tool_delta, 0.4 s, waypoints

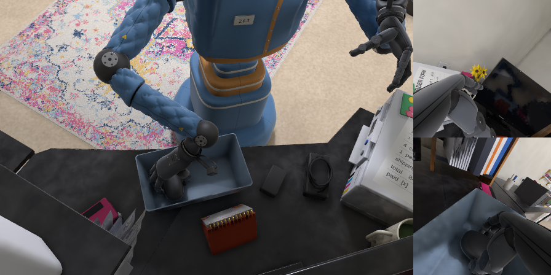R -74 981 359, 3 99 -13, -97 -1 -26, 55, tips 17 11 124, 27 82 125, 6 83 125, -16 82 121. L 422 652 542, -70 32 -64, -69 -6 72, 96, tips 17 13 122, 29 -106 124, 6 -107 125, -18 -107 121. Camera 1009, 2 88 47, 100 -3 0

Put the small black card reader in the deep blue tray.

R502501488500500500504t500497500i500502500m500501500r500501500 L500500500500500500500
